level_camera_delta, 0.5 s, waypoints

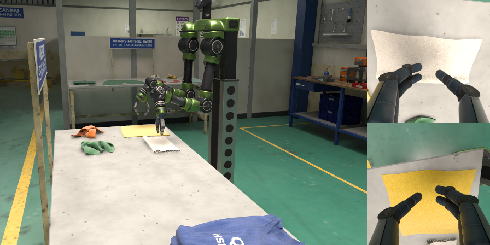R -297 539 2494, 0 100 0, 97 0 26, 26, tips 0 -22 145, 12 21 146, -12 21 146. L -131 553 2050, 0 100 0, 32 0 -95, 26, tips 0 22 145, 12 -21 146, -12 -21 146. Base. Camera 1441, 0 23 97, 100 -1 0

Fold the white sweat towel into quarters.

R500500498500500500501t500500500i500500500m500500500 L500501498500500500501t500500500i500500500m500499500 B498473500
